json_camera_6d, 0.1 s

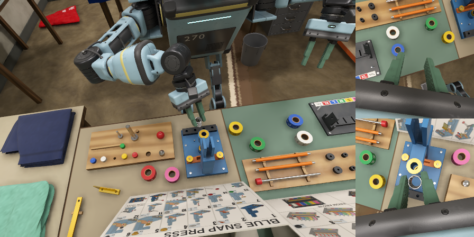R 67 5 617, 34 80 49, -85 48 -20, 23. L 435 -179 610, -12 87 47, -93 -27 26, 36. Base. Camera 734, -9 -53 -84
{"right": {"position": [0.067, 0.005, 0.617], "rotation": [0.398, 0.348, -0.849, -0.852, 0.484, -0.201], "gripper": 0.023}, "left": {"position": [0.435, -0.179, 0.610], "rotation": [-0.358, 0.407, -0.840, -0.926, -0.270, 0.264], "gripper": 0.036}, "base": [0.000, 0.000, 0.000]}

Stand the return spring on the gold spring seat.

{"right": {"position": [0.073, 0.013, 0.613], "rotation": [0.399, 0.348, -0.848, -0.852, 0.484, -0.201], "gripper": 0.014}, "left": {"position": [0.435, -0.179, 0.610], "rotation": [-0.358, 0.407, -0.840, -0.926, -0.270, 0.264], "gripper": 0.036}, "base": [0.000, 0.000, 0.000]}
